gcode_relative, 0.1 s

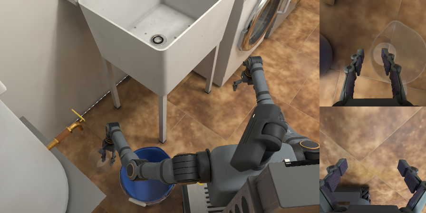R 640 -216 293, 0 0 -100, 0 -100 0, 106. L 338 603 139, -41 28 -87, 50 87 4, 40. Camera -239 305 1574, 53 -1 -85, -8 -100 -3

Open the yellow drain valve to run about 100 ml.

T2 G91 G1 X5.4 Y-0.8 Z19.1 A1.8 B-1.0 C-0.1 S40.2
